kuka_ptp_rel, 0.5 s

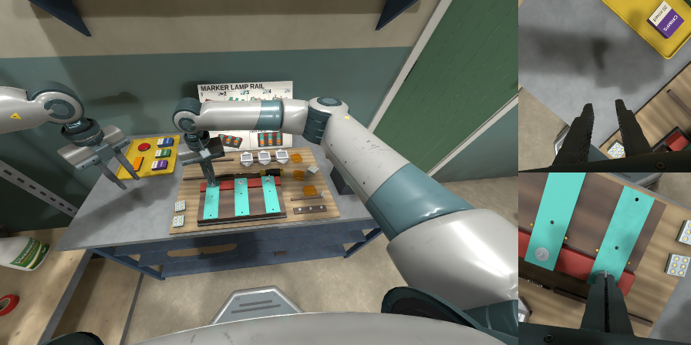R joints 85 1 -87 90 84 -92 -105, 544 123 86, 0 0 -100, -23 97 0, 2. L joints 116 62 -118 117 -82 81 -77, 517 368 148, 0 0 -100, 78 -62 0, 33. Torso joints 639. Base. Camera 133 -6 581, 65 -7 -76, -11 -99 0

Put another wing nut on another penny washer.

R: PTP_REL {A1 -0.13, A2 0.01, A3 -0.09, A4 0.02, A5 -0.16, A6 0.10, A7 0.01}
R: GRIP(0.0)
L: PTP_REL {A1 0.05, A2 0.04, A3 0.01, A4 0.09, A5 -0.01, A6 0.03, A7 0.06}
